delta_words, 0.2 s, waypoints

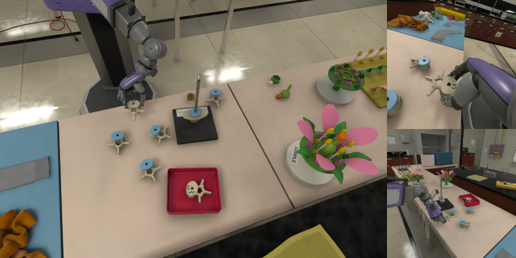R -199 709 532, 7 91 -40, -99 0 -17, 42, tips 15 16 122, 24 73 123, 7 73 123, -8 29 70, -16 31 61. Base. Camera 1551, 5 86 51, 100 -6 0

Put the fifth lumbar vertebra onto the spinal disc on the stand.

R right 34 up 47 near 8 tipaway 0 close 15t501519496i499491499m499491498r500499496l500500497 B500500500
